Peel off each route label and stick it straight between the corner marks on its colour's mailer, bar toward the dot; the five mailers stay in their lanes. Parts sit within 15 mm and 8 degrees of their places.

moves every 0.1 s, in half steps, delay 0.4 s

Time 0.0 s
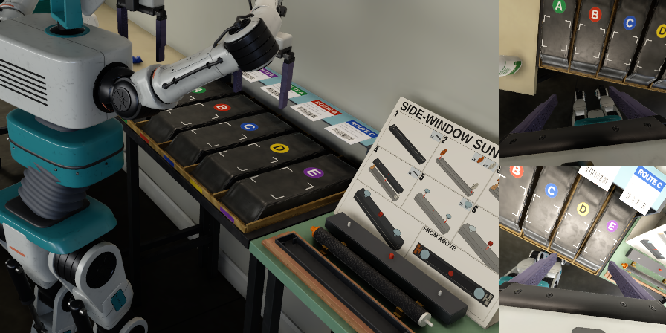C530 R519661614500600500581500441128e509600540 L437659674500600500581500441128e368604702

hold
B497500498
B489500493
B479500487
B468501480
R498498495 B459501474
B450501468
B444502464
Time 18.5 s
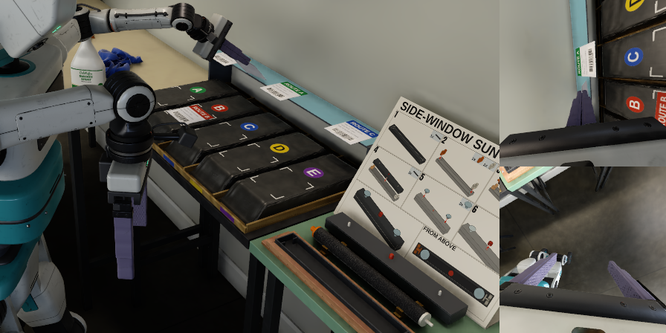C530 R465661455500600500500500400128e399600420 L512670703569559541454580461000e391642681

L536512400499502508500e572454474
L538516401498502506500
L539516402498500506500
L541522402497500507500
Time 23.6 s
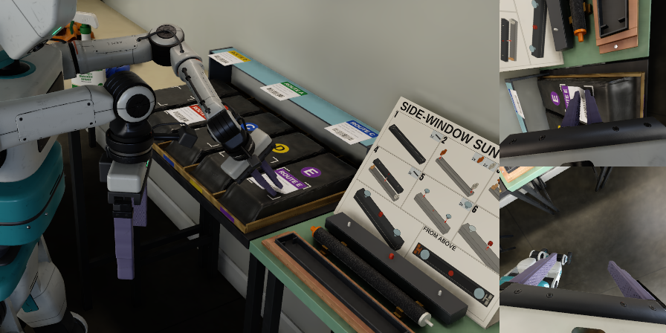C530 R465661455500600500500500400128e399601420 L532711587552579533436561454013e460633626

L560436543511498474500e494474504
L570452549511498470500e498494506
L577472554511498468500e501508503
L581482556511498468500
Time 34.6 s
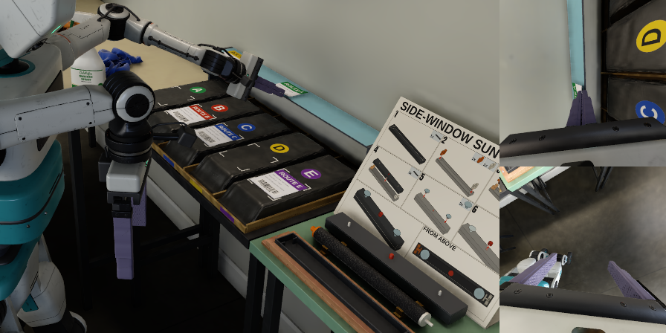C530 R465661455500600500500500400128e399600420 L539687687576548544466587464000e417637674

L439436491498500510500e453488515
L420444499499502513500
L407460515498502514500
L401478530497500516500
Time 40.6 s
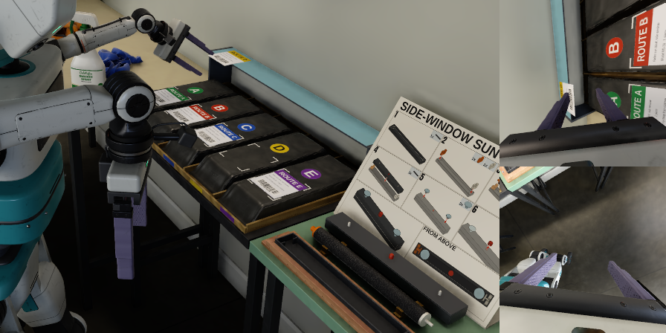C530 R465661455500600500500500400128e399600420 L482688741570560539456579457066e371663677

L514502513
hold
hold
hold
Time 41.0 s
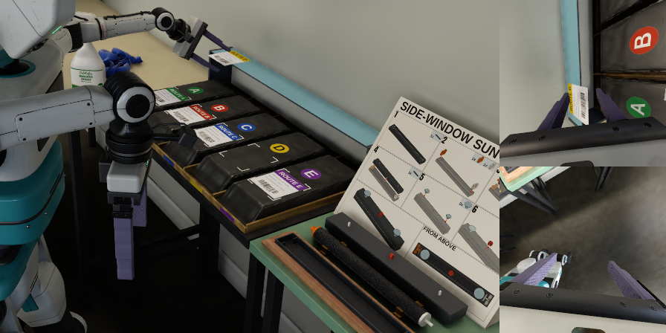C530 R465661455500600500500500400128e399600420 L494687749571559539457580458066e384650681

hold
hold
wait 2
L500502500500500500460
L500502500500500500460
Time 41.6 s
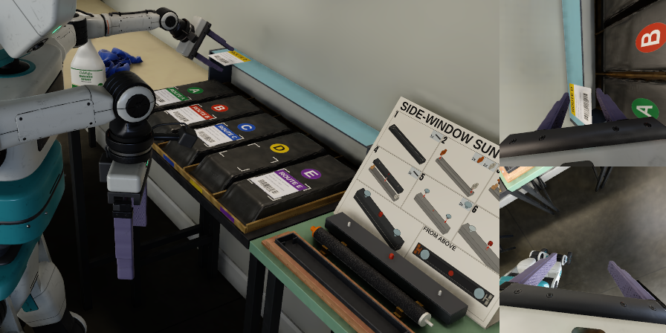C530 R465661455500600500500500400128e399600420 L496688751571559539457580458066e387647681

L500500500500500500460
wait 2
L500500500500500500460
L500500500500500500472
hold
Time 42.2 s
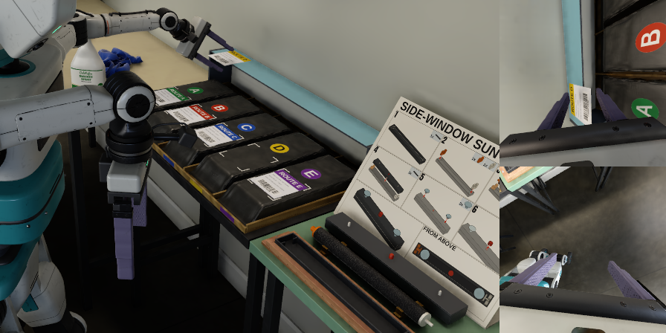C530 R465661455500600500500500400128e399600420 L496688751571559539457580458049e387647681

hold
hold
L499498493497500503500
L494480489496500505500
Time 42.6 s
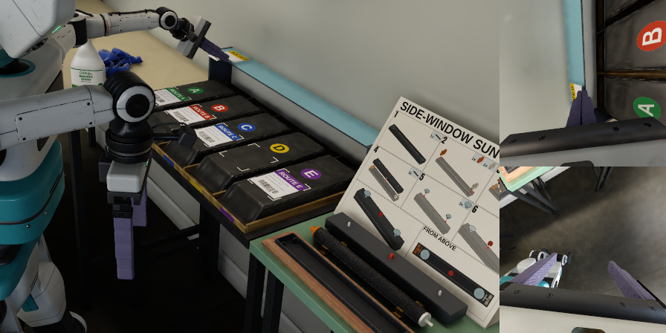C530 R465661455500600500500500400128e399600420 L496687752572558540458581459000e387647681

L488458477495502507500
L477436467497502507500
L477436451499500508500
L479444432501500509500
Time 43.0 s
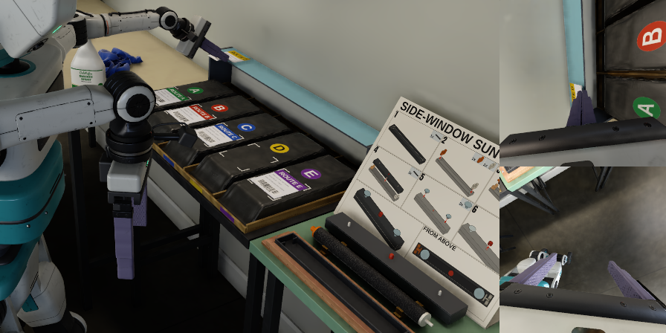C530 R465661456500600500500500400128e399600420 L496685751570559539456580458000e386648681

L486454414501500507500
L496466401501500507500
L509484395501500507500
L523496395500502506500
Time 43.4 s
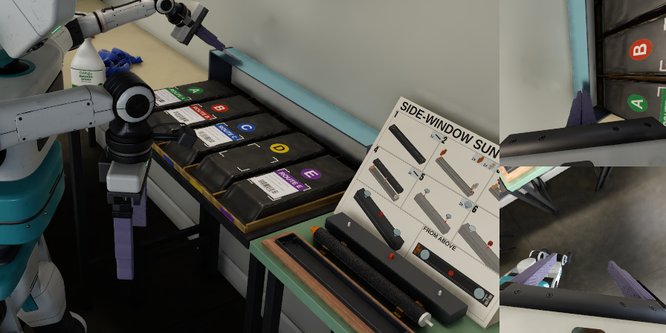C530 R465661455500600500500500400128e399600420 L492674742568563538452577458000e383650681

L529504395499502508500
L534510395499502508500
L536514398498502506500
L538518399498500506500
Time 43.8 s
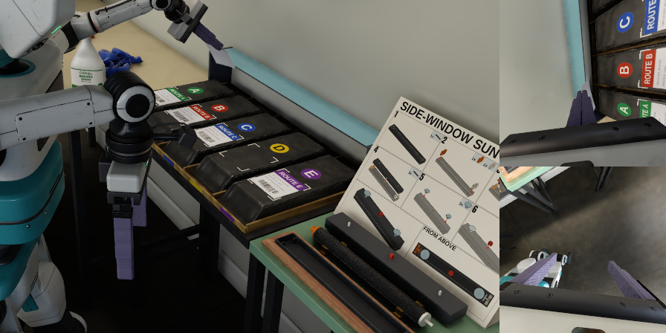C530 R465661455500600500500500400128e399600420 L491667721565565539449575459000e379652681

L539520402497500507500
L541520402497502507500
L541522402496502505500
L541524402496502505500
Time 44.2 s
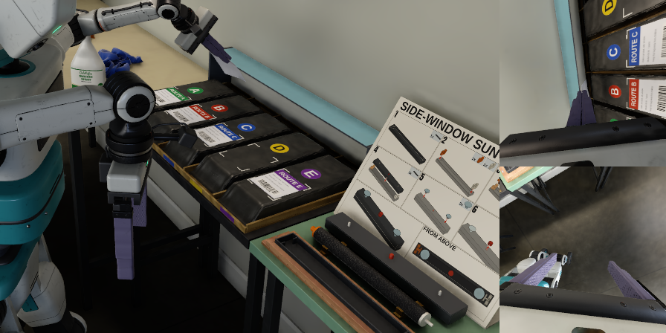C530 R465661455500600500500500400128e399600420 L498669699562569538445573459000e384647681

L543526403498502506500e573454481
L542528405498500506500e578456474
L540528406496500505500e579462468
L538534405496502505500e579468462
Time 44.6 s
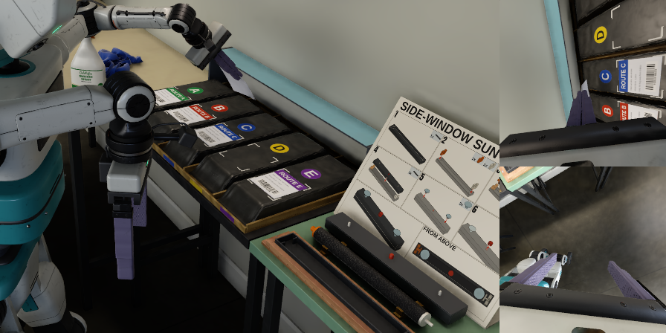C530 R465661455500600500500500400128e399600420 L507674677559572537442569457000e397638680

L538534405496502505500
L533538406496500505500
L526544407498500506500
L513552412498502506500
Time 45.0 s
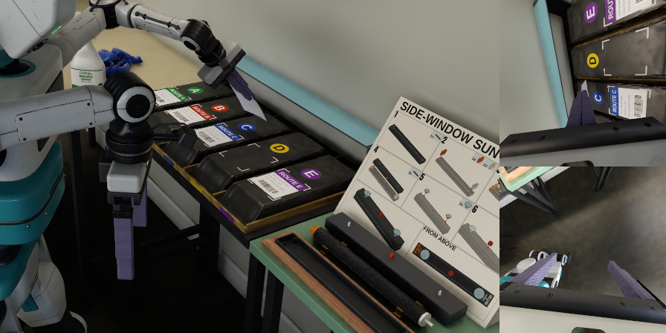C530 R465661455500600500500500400128e399600420 L516681656556575536439566456000e414629675

L497556425496502505500
L482554445e526506480
L476546464
L475536476
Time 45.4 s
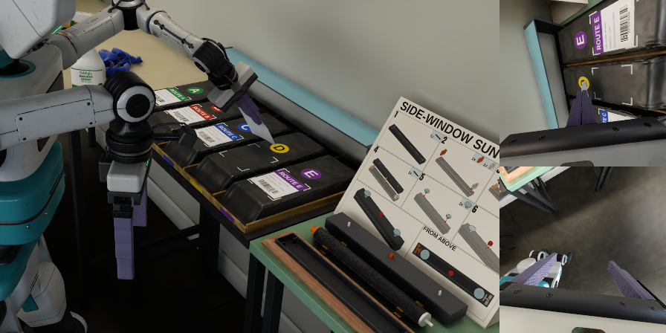C530 R465661455500600500500500400128e399600420 L522690636552578534436562455000e431625665

L482524486
L492510494499500502500
hold
hold
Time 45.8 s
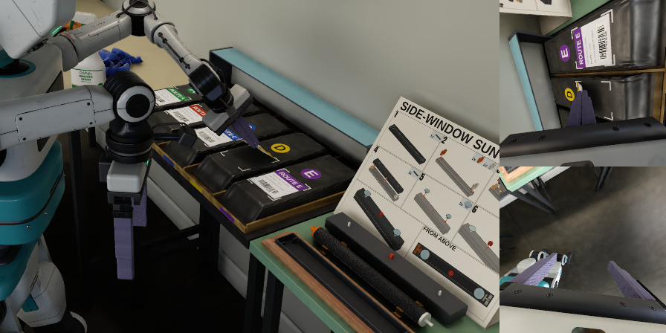C530 R465661455500600500500500400128e399600420 L518701625551579533435561455000e438627659

hold
hold
hold
hold
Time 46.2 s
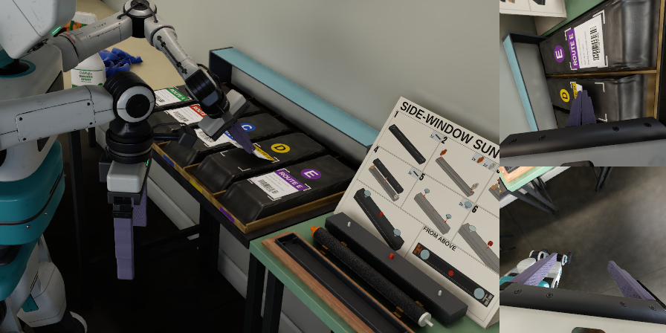C530 R465661455500600500500500400128e399600420 L517703624551580533434560454000e438628659

hold
L497516497
L493532495
L492536494
L495534496498500499500
L497534497
L500528500500500500513
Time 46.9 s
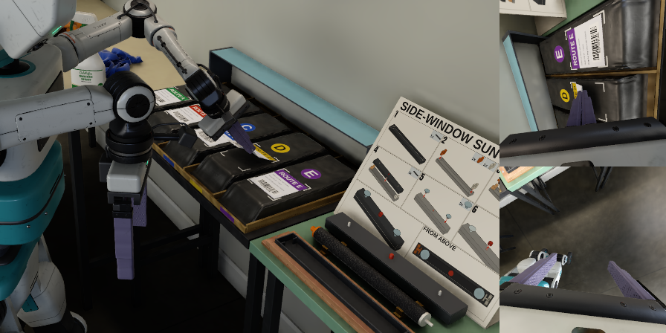C530 R465661455500600500500500400128e399600420 L516704624551580533435560454000e439629659

L497518501
L499512502
L503500503
hold
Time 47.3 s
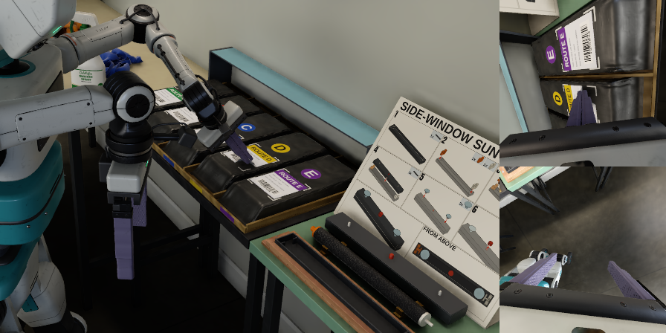C530 R465661455500600500500500400128e399600420 L515710623551579533435561454000e440632659

hold
hold
hold
hold
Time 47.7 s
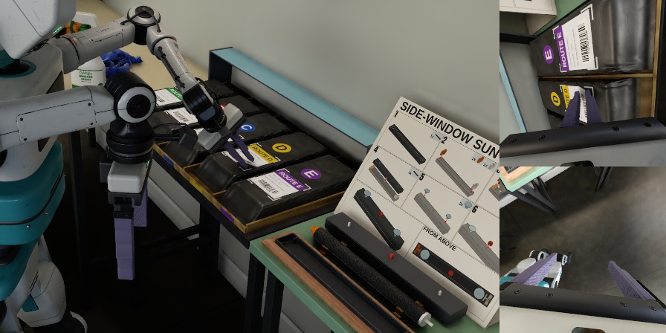C530 R465661455500600500500500400128e399600420 L515712623551580533435560454013e440632658

L487498490
L472496479e502490496
L462496471
L460494472500500500522
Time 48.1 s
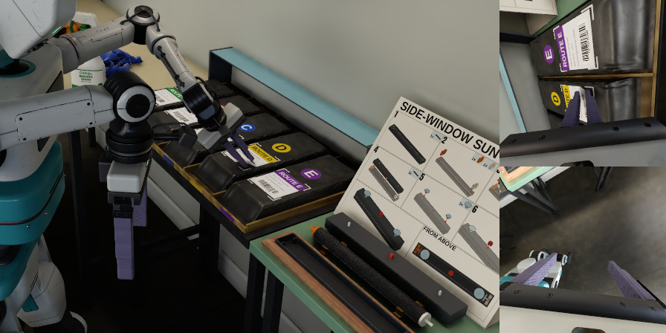C530 R465661455500600500500500400128e399600420 L515712623551580532435560454013e440632659

L463474474
L470450479500500500540
L475428483499500502540
L478416486499500502540
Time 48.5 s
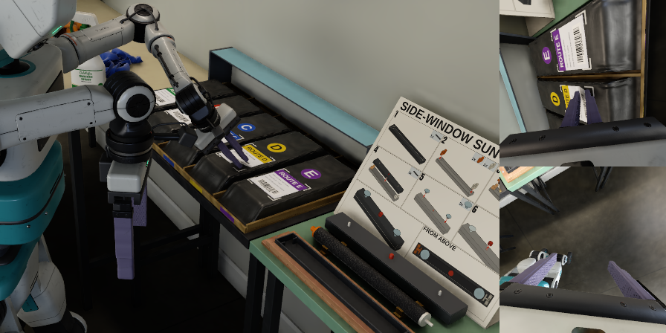C530 R465661455500600500500500400128e399600420 L510711619551580532435560454013e440631658

L481412488500500500530e486458498
L485416489e486456496
L489434491
L493456495
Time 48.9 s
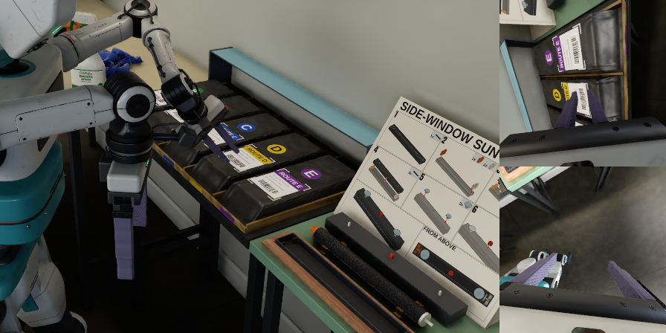C530 R465661455500600500500500400128e399600420 L503701614551580532435560454036e438627659

L496478498
hold
hold
hold
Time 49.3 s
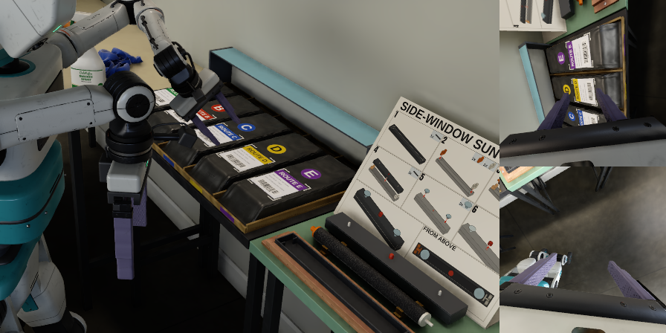C530 R465661455500600500500500400128e399600420 L499683612551580532435560454066e435618659

hold
hold
hold
hold
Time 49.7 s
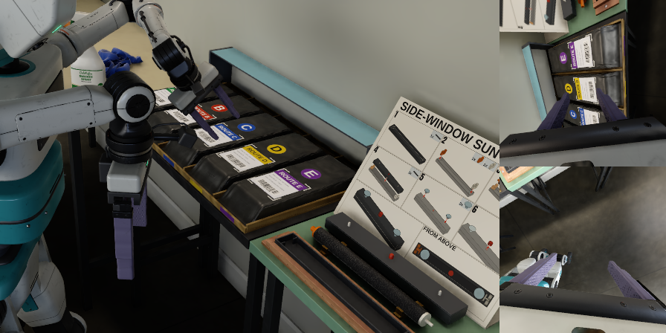C530 R465661455500600500500500400128e399600420 L499681612551580532435560454066e435618659

hold
hold
hold
hold
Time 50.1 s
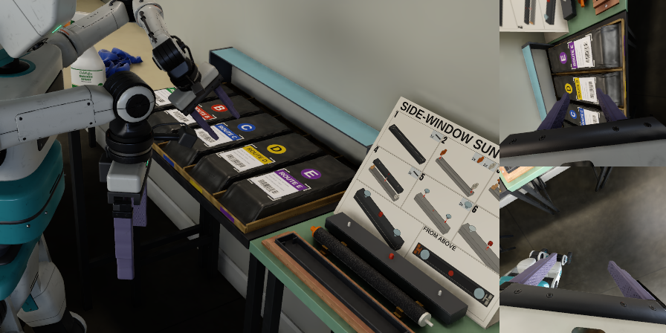C530 R465661455500600500500500400128e399600420 L499681612551580532435560454066e435618659

hold
hold
hold
hold
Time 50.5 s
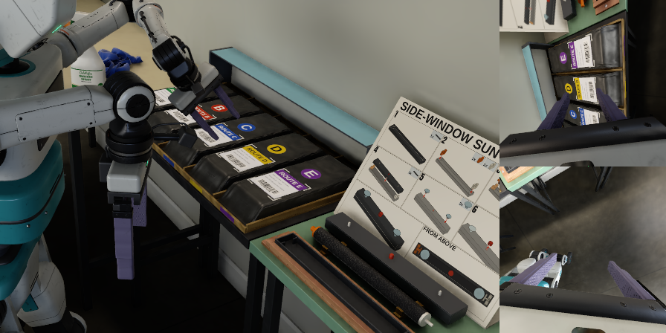C530 R465661455500600500500500400128e399600420 L499681612551580532435560454066e435618659

done
